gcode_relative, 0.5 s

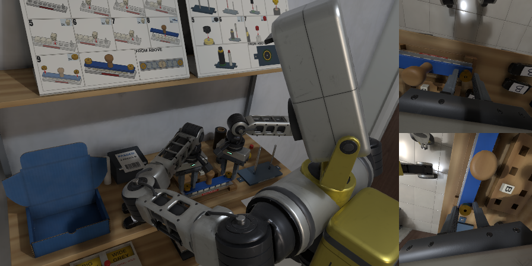R 425 -191 65, 0 0 -100, 96 29 0, 33. L 462 -24 66, 0 0 -100, 25 97 0, 33. Base. Camera -123 526 774, 60 -60 -52, -66 -75 9

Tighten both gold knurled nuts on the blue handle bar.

T1 G91 G1 X0.2 Y-0.5 Z0.0 A-0.1 B-0.1 C19.7 S33.2
T2 G91 G1 X-0.8 Y0.4 Z-0.8 A0.0 B0.0 C19.4 S33.2
